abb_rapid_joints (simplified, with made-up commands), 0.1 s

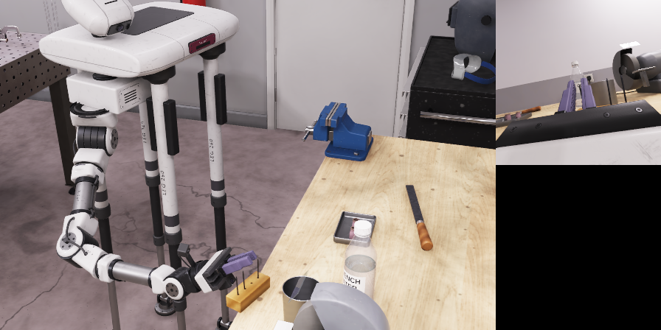R joints -24 58 -72 77 -133 -27 9, 495 700 974, -10 82 56, 99 13 0, 12. Torso joints 525. Camera 1487 1354 1822, -74 -49 -46, -54 84 -2
MoveAbsJ [-24.0,57.7,-72.0,76.9,-133.3,-26.9,9.0], v10, fine, tool0;
g_MoveTo 11.7;
Set_torso [525.0];

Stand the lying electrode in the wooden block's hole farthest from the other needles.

MoveAbsJ [-20.7,57.4,-71.5,82.3,-132.3,-23.3,8.1], v300, fine, tool0;
g_MoveTo 51.7;
